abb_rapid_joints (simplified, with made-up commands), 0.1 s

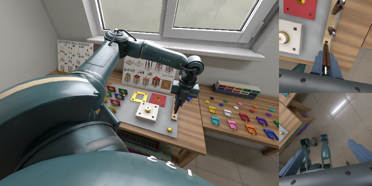R joints 144 48 -113 110 -51 97 -123, 361 -208 382, 0 0 -100, 0 -100 0, 110. L joints 102 42 -108 101 -83 78 87, 467 186 144, 0 0 -100, 50 -86 0, 14. Torso joints 332. Base. Head 48 42. Camera 85 62 526, 49 56 -67, 75 -66 0
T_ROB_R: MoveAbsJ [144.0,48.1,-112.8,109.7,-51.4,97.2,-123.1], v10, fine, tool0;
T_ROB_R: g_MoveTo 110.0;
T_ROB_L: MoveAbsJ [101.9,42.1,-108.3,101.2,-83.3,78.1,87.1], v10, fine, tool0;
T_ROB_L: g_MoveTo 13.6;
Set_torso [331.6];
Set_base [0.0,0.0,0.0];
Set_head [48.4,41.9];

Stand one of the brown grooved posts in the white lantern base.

T_ROB_R: MoveAbsJ [144.0,48.1,-112.8,109.8,-51.4,97.2,-123.1], v10, fine, tool0;
T_ROB_L: MoveAbsJ [104.8,48.1,-107.6,107.1,-82.4,80.9,87.0], v300, fine, tool0;
T_ROB_L: g_MoveTo 0.0;
Set_base [-0.1,0.0,0.0];
